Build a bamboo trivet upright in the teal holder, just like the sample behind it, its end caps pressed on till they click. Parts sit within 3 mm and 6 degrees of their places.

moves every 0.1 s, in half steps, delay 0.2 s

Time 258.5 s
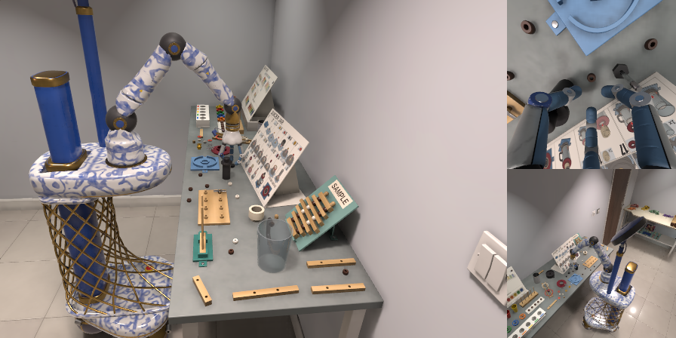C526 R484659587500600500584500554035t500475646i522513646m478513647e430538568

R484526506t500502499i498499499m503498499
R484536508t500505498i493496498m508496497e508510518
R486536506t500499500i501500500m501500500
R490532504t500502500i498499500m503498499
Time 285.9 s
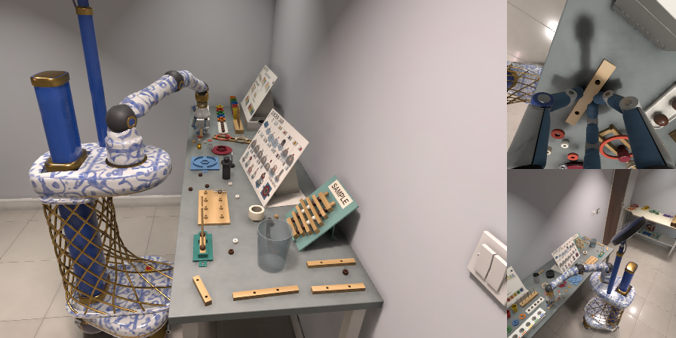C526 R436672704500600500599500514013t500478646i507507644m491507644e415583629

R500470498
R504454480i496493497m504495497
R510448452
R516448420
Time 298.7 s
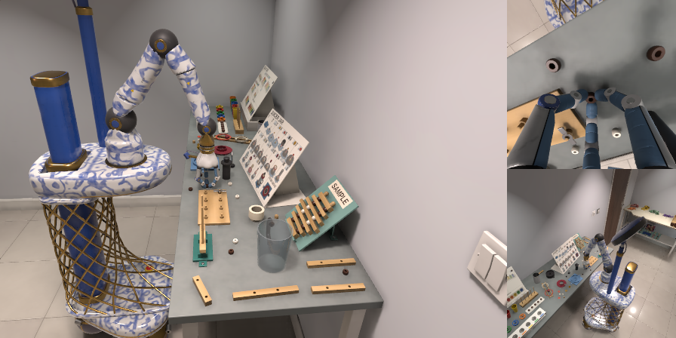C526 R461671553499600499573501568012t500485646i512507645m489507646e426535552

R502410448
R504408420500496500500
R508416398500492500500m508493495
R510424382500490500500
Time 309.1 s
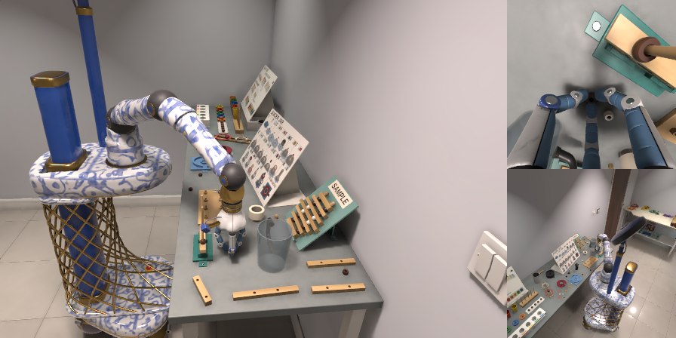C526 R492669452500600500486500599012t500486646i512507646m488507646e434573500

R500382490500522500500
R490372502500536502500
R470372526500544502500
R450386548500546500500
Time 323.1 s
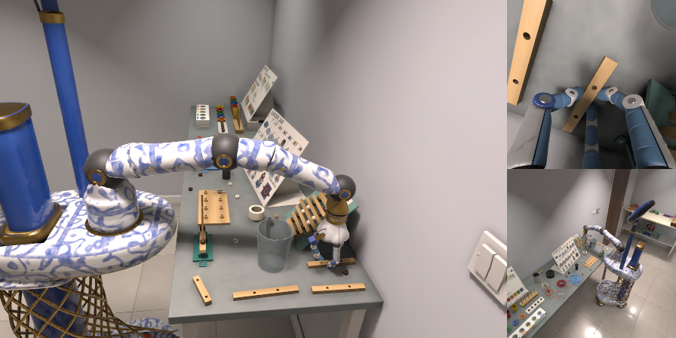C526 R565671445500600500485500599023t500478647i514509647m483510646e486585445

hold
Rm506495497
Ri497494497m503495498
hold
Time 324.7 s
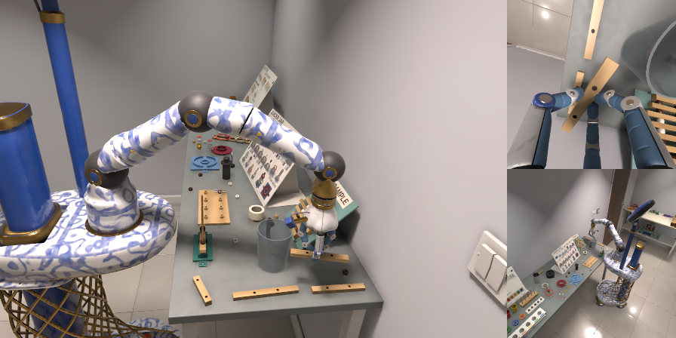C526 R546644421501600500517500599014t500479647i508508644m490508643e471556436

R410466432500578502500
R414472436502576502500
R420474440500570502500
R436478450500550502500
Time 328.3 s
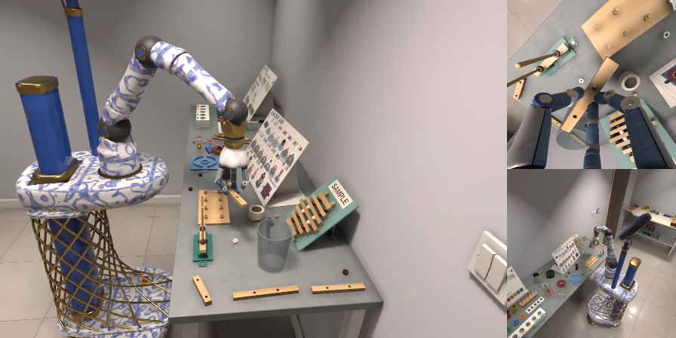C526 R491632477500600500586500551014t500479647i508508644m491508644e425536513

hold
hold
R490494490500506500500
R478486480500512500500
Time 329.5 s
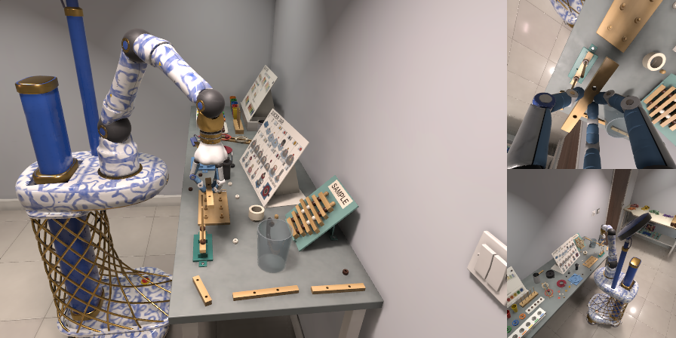C526 R475622461500600500599500515014t500479647i508508644m491508644e416532511

hold
hold
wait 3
R494510498498500504500i498493497m504495497
R488520498496500508500
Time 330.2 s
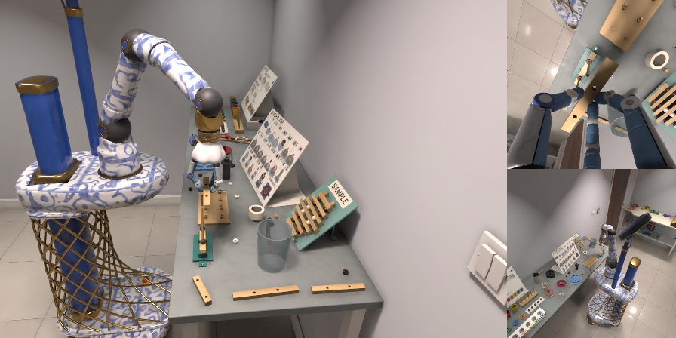C526 R474621460500600500599500514014t500479647i508508644m491508644e416532511

R486526498496500508500
R488526498498500508500i496494497m503495498
R492522498
R496516500
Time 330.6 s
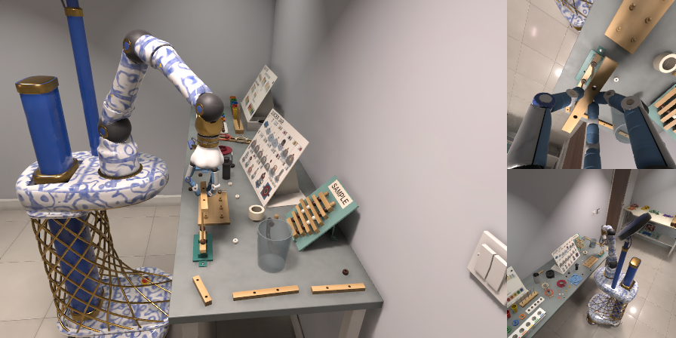C526 R472625460495600498599505514014t500479647i508508644m491508643e417532511

R498508500
hold
hold
hold
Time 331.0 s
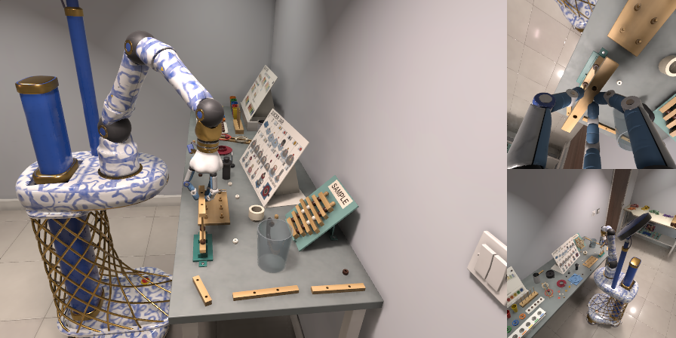C526 R471628460493600498599507514014t500479647i508508644m491508643e419533511

R500516500
R500534500
R502548500
R500554502
R500556500
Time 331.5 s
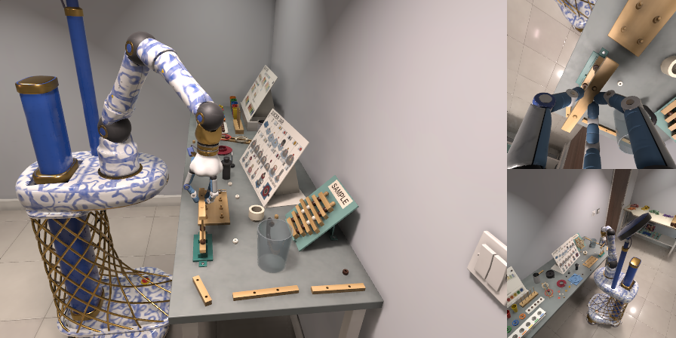C526 R471633459493600498599507514014t500479647i508508644m491508643e421535510

R500556500
R500552500
R500540500t500507497i497496498m502496498
R500522500t500503499i499498499m501499499
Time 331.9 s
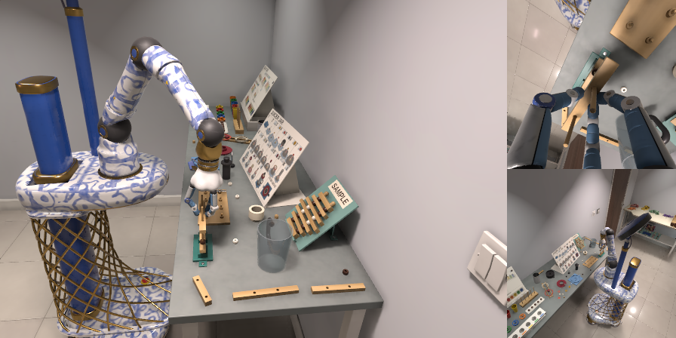C526 R471644460493600498599507514014t500479647i508508644m491508643e424537508

Rt500499500i501500500m499500500
Rt500499500i502500500m499501500
Rt500498500i502501500m498501500
Rt500498499i503501500m497501500
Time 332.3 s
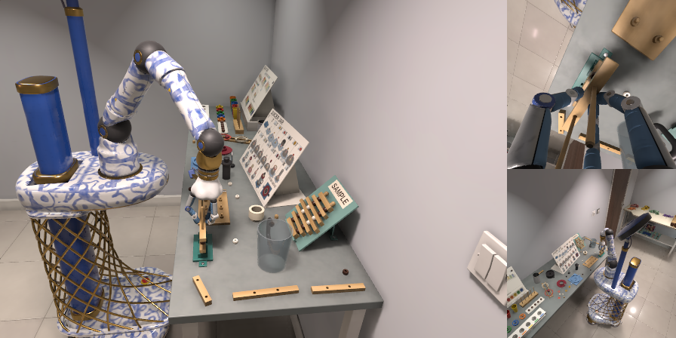C526 R471649460493600498599507514015t500478647i508509644m491509643e426539506

Rt500495500i508504501m493503501
Rt500493500i513505502m489504502
Rt500496500i512504502m489504502
Ri509503502m491503502
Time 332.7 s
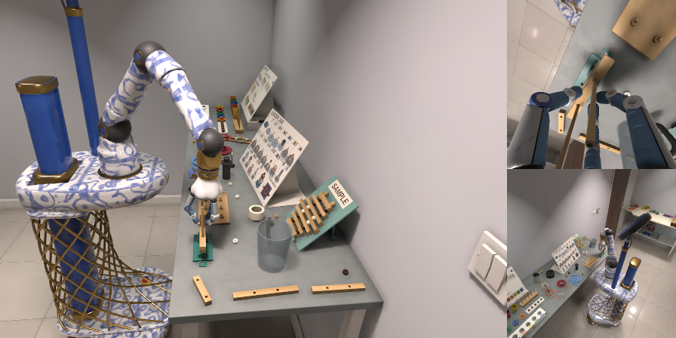C526 R471649460493600498599507514024t500474647i513511644m487511644e426539506

Ri505501501
Rm497501501
Rm498500501
Ri501500500
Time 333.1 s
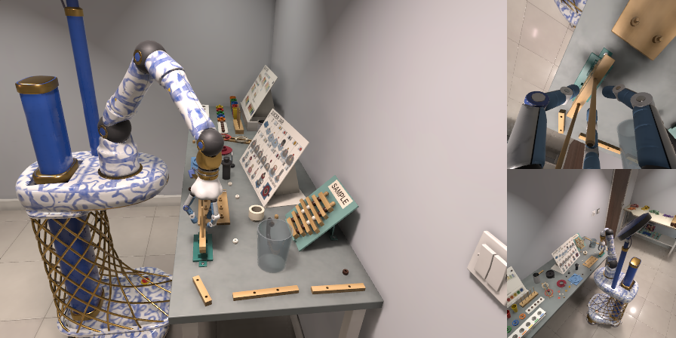C526 R471649460493600498599507514039t500471647i523514646m477514646e426539506

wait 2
R500480500
R500458500
R500428502
R500408502
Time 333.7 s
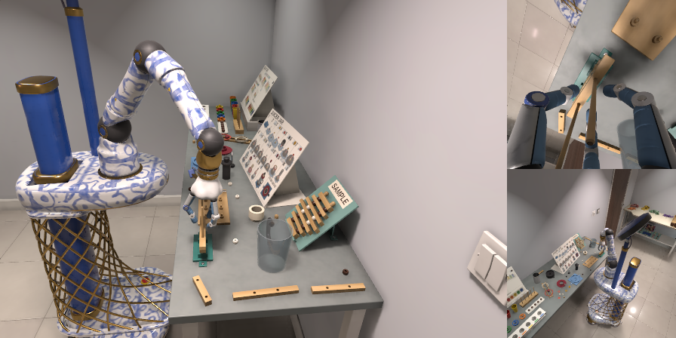C526 R471648459493600498599507514042t500471647i525514646m475514647e425539507

R500398502
R498402506
R500422520500496502500
R504444538500488502500t500503500i498499500m503499500
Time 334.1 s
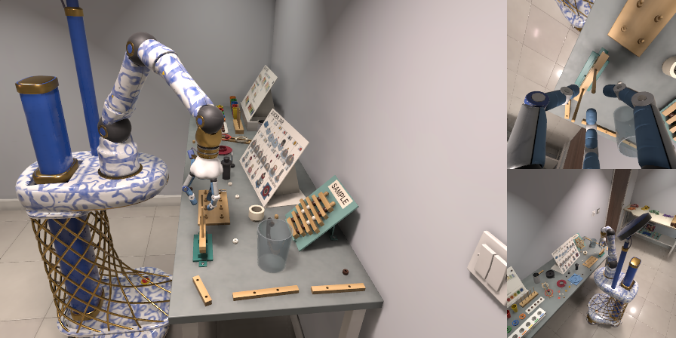C526 R471630460494600498599506514042t500471647i525514646m475514647e419534511

R508464560502468500500t500502499i498499499m503498499
R510478578504448500500t500506498i493496498m508496497
R512498598506434500500t500501500i500500501m501500500
R516516610506428500500t500503500i497498499m503498499
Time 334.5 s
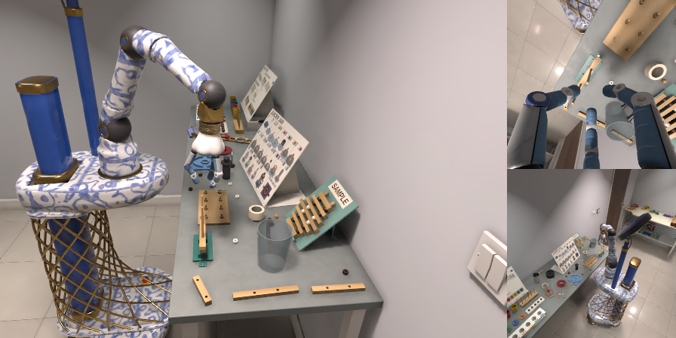C526 R472617467494600497597507525038t500473646i524514646m477514647e413529516

R516530616506428500500t500499501i501501501m498501501
R516540620506430500500t500501500i498499499m502499500
R516546620504436498500t500499501i501501501m498501501
R516552618504442498500
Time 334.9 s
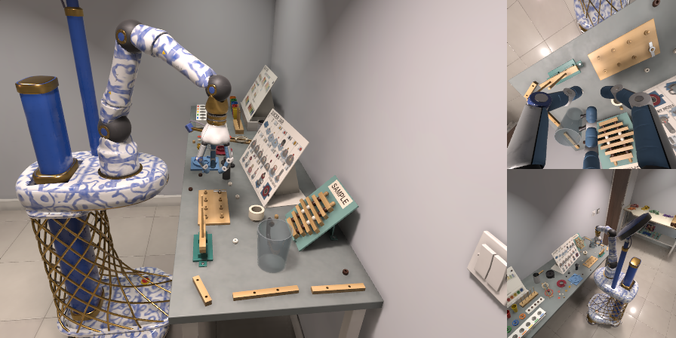C526 R476619490495600498573505569032t500475646i521512646m480512645e409527522

R514554616504446498500
R516558616504446498500
R516560614504446498500
R516562614502444498500
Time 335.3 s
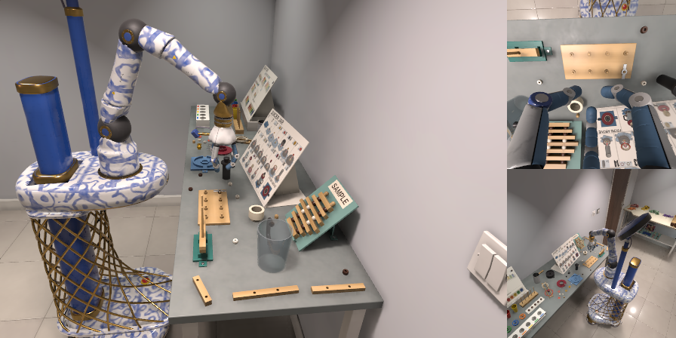C526 R479630515497600499536503593034t500474647i522513646m479512646e411527527

R516564612502442498500
R516566610502442498500
R514568602504446498500
R514568592502450498500
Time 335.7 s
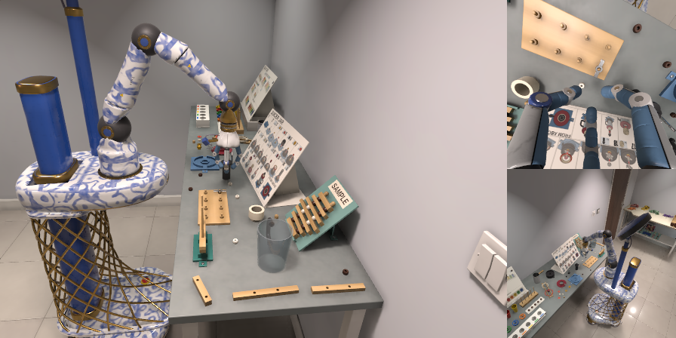C526 R483643539498600499496501600035t500474647i522513646m478513646e419530531

R510556568502468498500
R506540542502486498500
R502520518502496498500
hold
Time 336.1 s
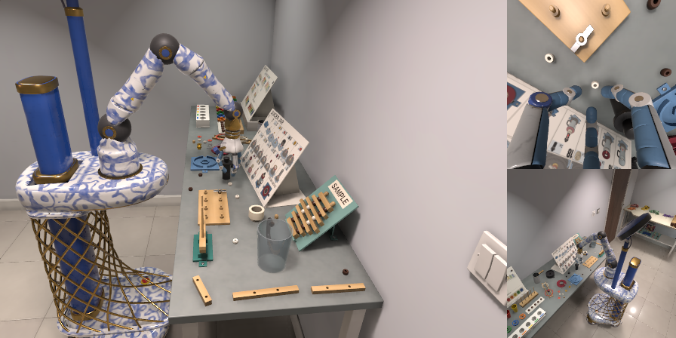C526 R486657558499600499462500593035t500474647i522513646m478513646e431537536

hold
hold
hold
hold
hold
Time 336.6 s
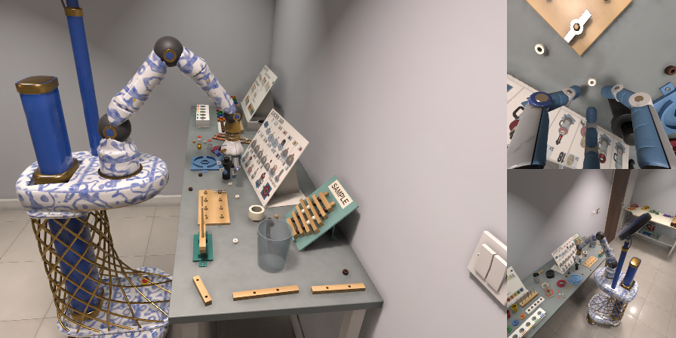C526 R486659560500600500461500592035t500474647i522513646m478513646e433539537

R502498498
hold
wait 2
R496514498t500502500i499499500m501500500
R494528496t500505498i495497498m505497498
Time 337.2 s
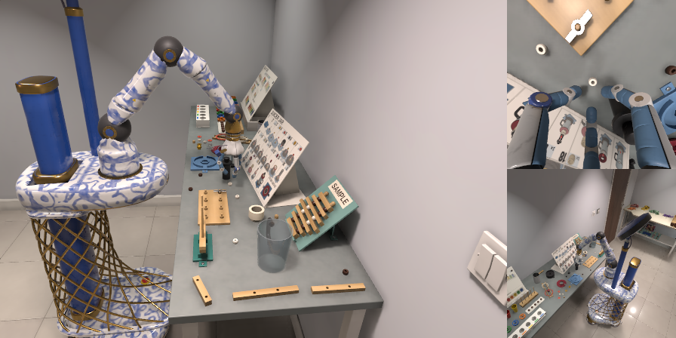C526 R486659560500600500461500592035t500474647i522513646m478513646e433539537

R494538494t500503500i499499500m501499500
R494538496t500502499i498499499m502499499
R496532498t500504499i495497498m505497498
R498524500t500501500i500499500m500500501
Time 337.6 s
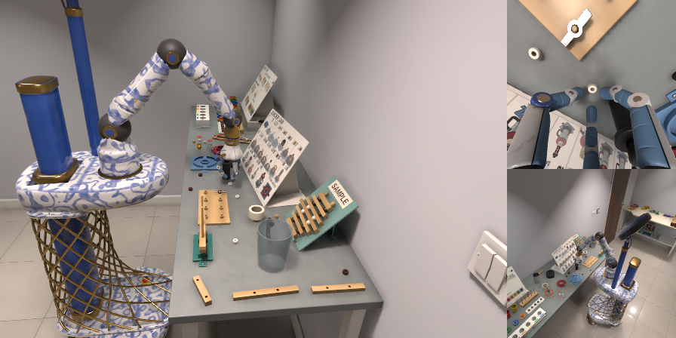C526 R485665559500600500461500592028t500478646i519511646m481511646e435540537

R500522500t500503499i497498499m503498499
R500520500t500497501i503502502m498501502
R500512500
hold
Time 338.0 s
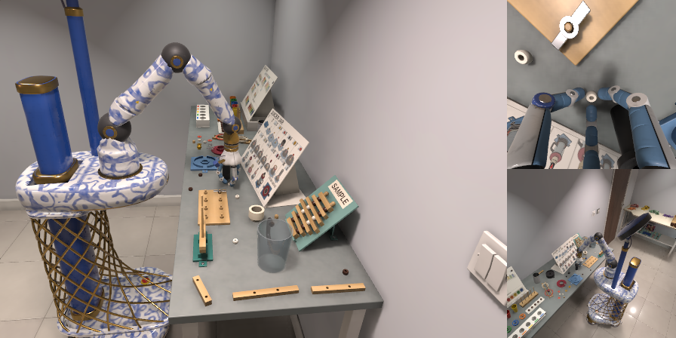C526 R485671559500600500461500592024t500480645i517510645m483510645e438543538

Rt500502501i498499501m502499501
hold
Rt500503501m503499501
Rt500504500i497498500m504498500
Rt500505500i497498500
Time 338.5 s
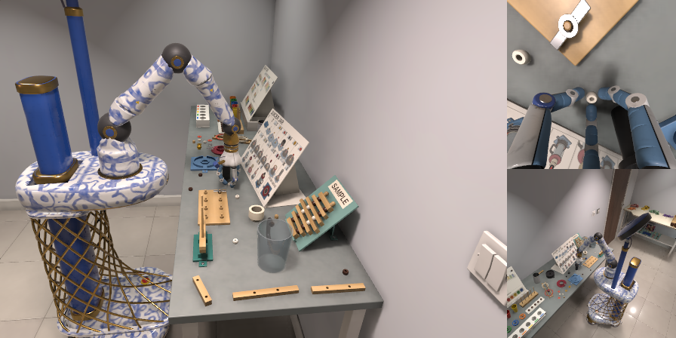C526 R485671559500600500461500592023t500480646i517510646m483509646e439544538

Rt500505500i496498500m504498500
Rt500504500m503498500
R500506500t500501500i499500500m501499500
Rt500503498i496497497m505497497
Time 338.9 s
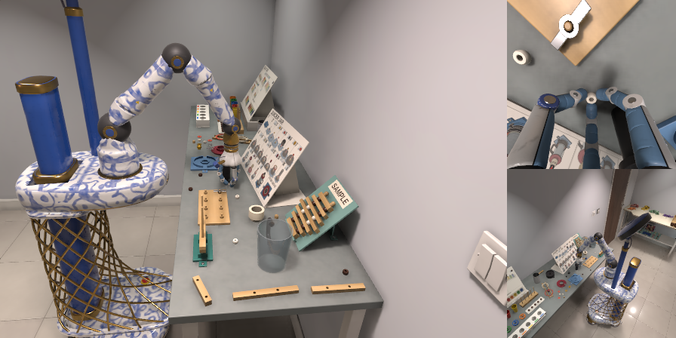C526 R485671559500600500461500592015t500485647i514508647m487508647e439544538

Rt500507496i491495495m509495495
Rt500508496i490494494m510494494
hold
hold
hold
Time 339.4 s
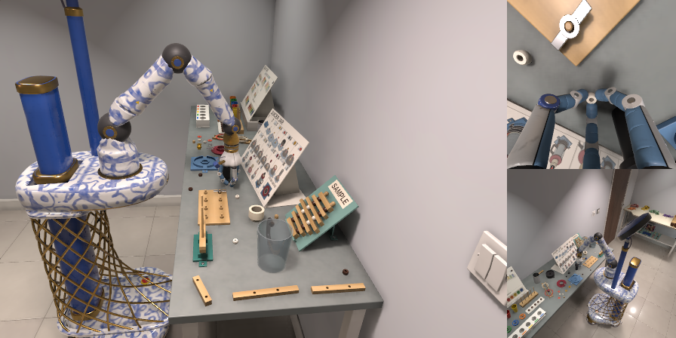C526 R485671559500600500461500592013t500486646i513507646m488507646e439544538

R498484500
R498462496
R496436478i491495496
R494420456
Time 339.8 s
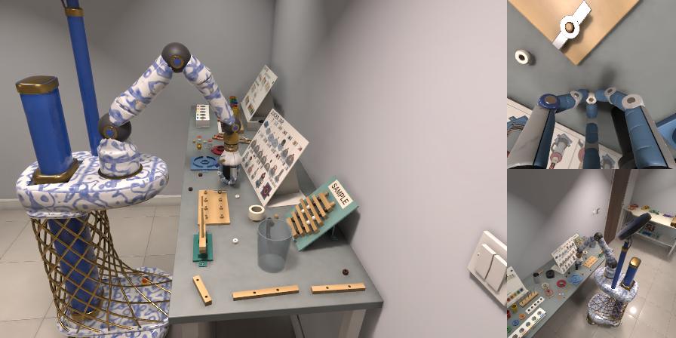C526 R485669559500600500461500592012t500486646i513507645m488507645e438543538

R490418426500504500500
R488426402500506500500m508494495
R488434388500510502500
R486440384500514502500
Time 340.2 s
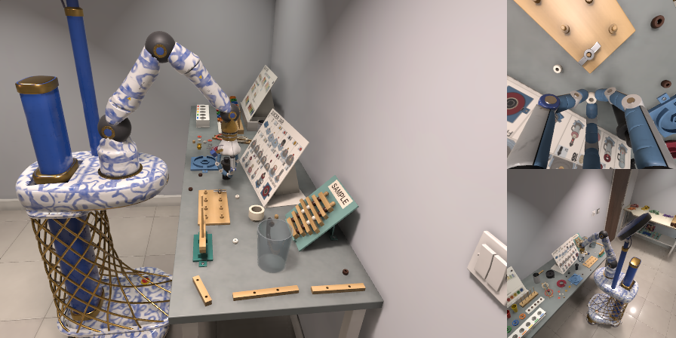C526 R483653547501600500462500593012t500486646i513507646m488507645e427535532

R486444382500518502500
R486444382498520500500
R488446382498522500500
R488448382498524502500
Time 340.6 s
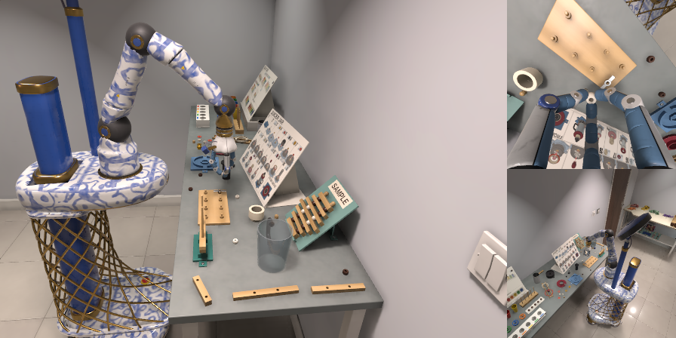C526 R480641523500600501473499596012t500486646i513507646m488507645e415529524

R488450382500528502500
R488452380500530500500
R488456378500534500500
R490460378498536502500
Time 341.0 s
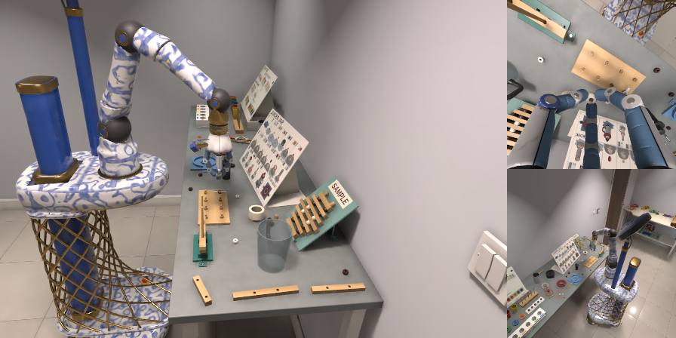C526 R477630498500600501491499600012t500486646i513507646m488507645e409527520

R490468376498540502500
R490474374498540500500
R490488376498538500500
R490500386498532500500
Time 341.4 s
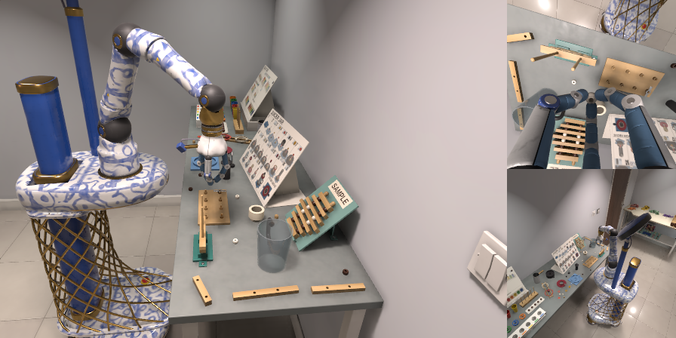C526 R474621468500600501522499598012t500486646i513507646m488507645e410530511

R492508414498520500500
R494510444498510500500
R498508474
R500504492
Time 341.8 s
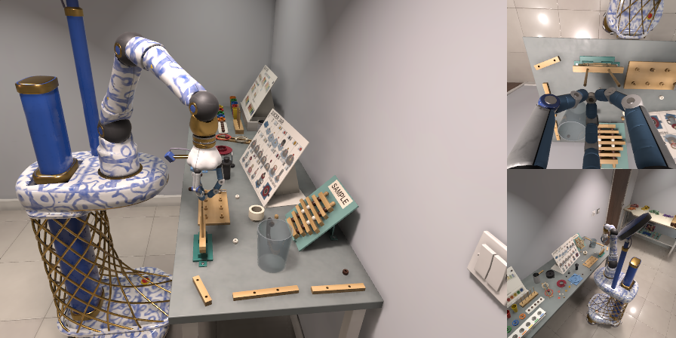C526 R472622450500600500537500593012t500486646i513507646m488507645e414534504

hold
hold
hold
hold
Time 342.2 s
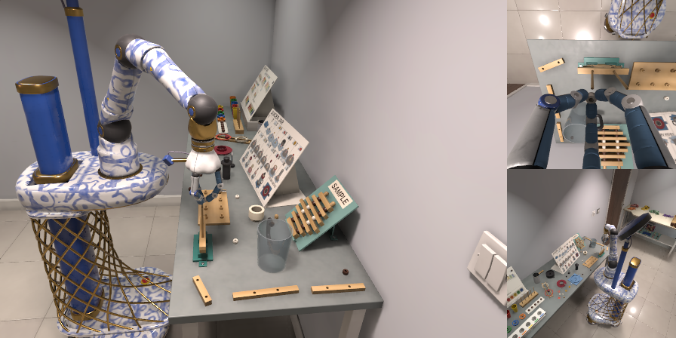C526 R472623448500600500538500593012t500486646i513507646m488507645e415535502

R500500502
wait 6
R494512500
R490526500
R494524500
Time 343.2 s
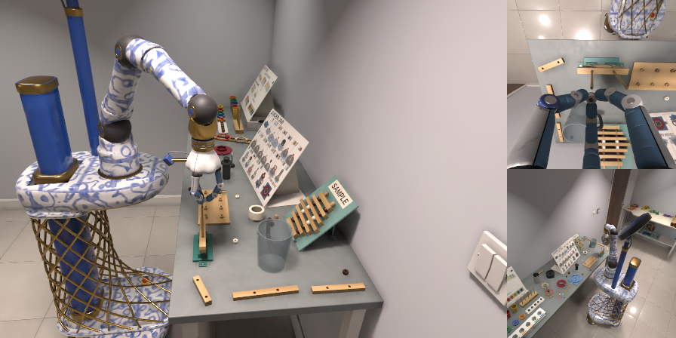C526 R472623448500600500538501593012t500486646i513507646m488507645e415535502

R500516500
R502510500
R500508500
hold
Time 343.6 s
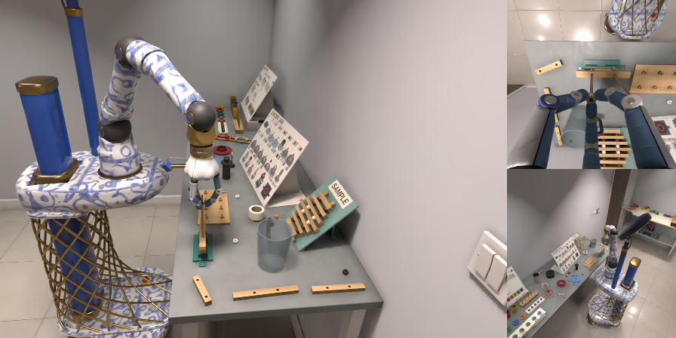C526 R471627449500600500538500593012t500486646i513507646m488507645e415535501

hold
hold
R500516500
R500534500
R500548500
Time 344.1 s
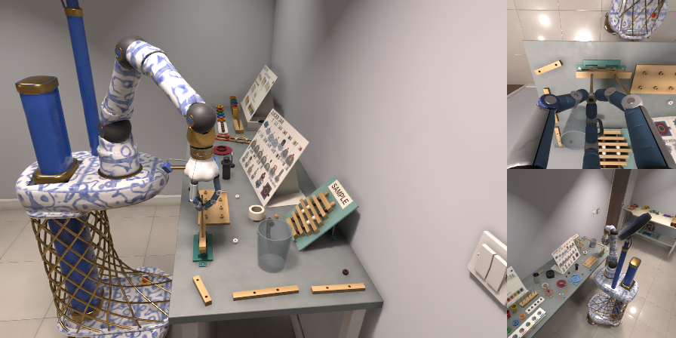C526 R471628449500600500538501593012t500486646i513507646m488507645e415535501

R500554500
R500556500
R500556500
R500550500
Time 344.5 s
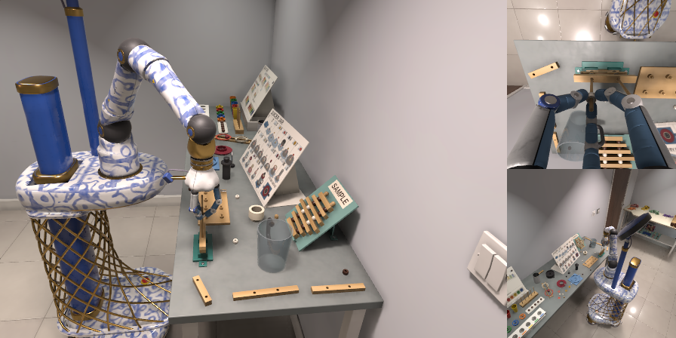C526 R471637449500600500538500593012t500486646i513507646m488507645e418538499

R500540500t500506497i493496496m506496497
R500524500500500498500t500502499i498498499m502499499
Rt500499500i501500500m499500500
Rt500499500i501501500m499501500
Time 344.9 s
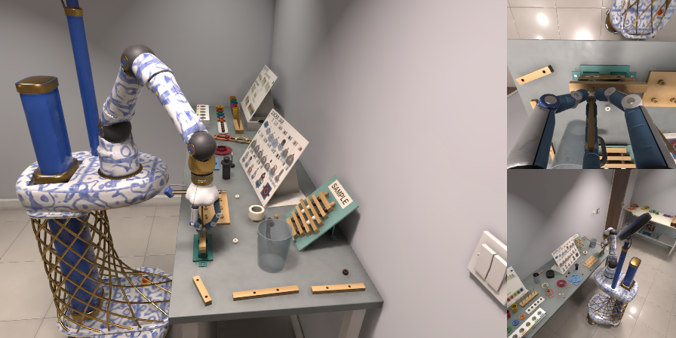C526 R471648449499600500538500593013t500486646i513507646m488507645e421541496

Rt500498500i502501500m499501500
Rt500498500i502501500m498501500
Rt500496500i503502500m497502500
Rt500496500i503502500m497502500
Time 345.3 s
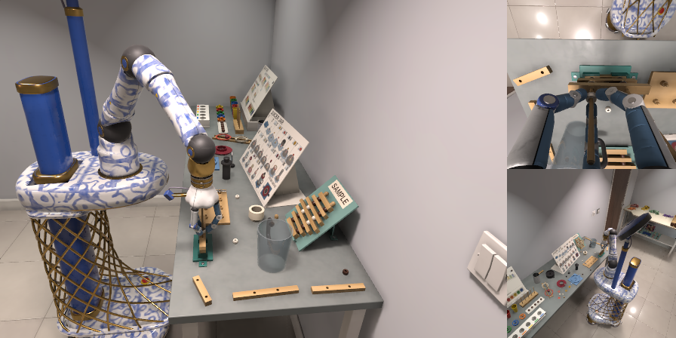C526 R471649449500600500538500593017t500483646i515508646m486508646e421541496

Ri503502500m497502500
Rt500498500m497501500
Rm498501501
Ri501501501
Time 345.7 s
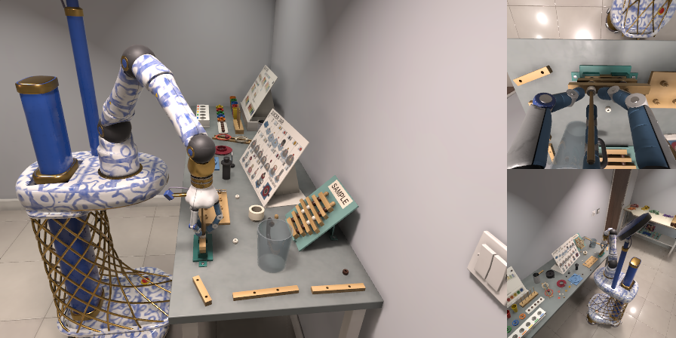C526 R471649449500600500538500593024t500479646i517510646m483510646e421541496

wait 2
R500478500
R500454500
R500424500
R500402502
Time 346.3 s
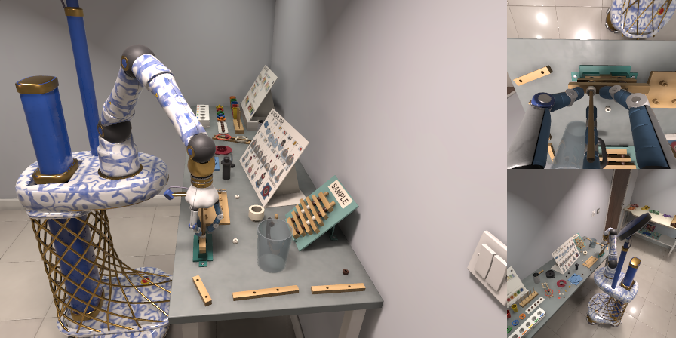C526 R471646448500600500538500593027t500479646i519511647m481511647e419539497

R498396508
R496404518
R494424546
R490444578
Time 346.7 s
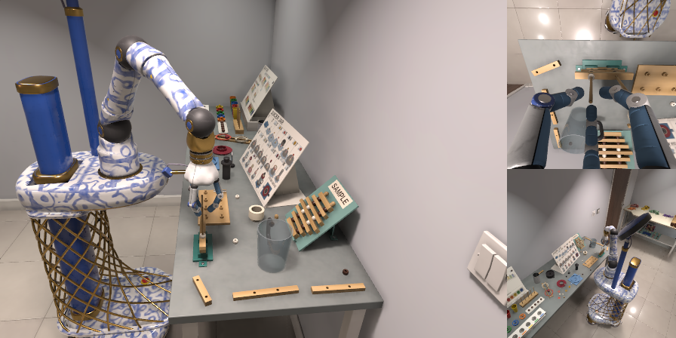C526 R471629449501600499538500593027t500479646i519511647m481511647e415535501

R486468610
R484486626
R485502632
R485510634502498502500t500497501i502501500m497501500
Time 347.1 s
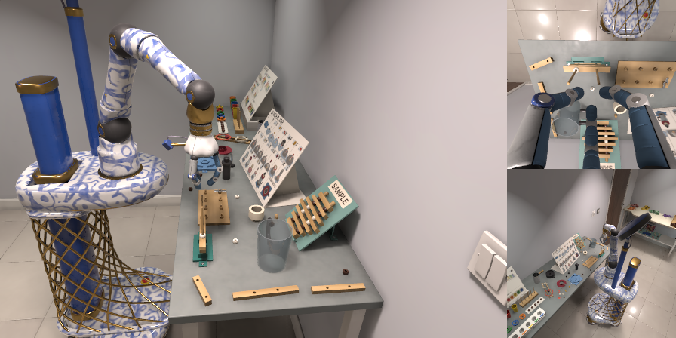C526 R469616468501600499538500593027t500478646i519511647m481511647e404526516

R485516636t500496501i503501500m497502500
R485520636t500496500m497502500
R485522634502498500500t500498500i502501500
R485524634502496500500
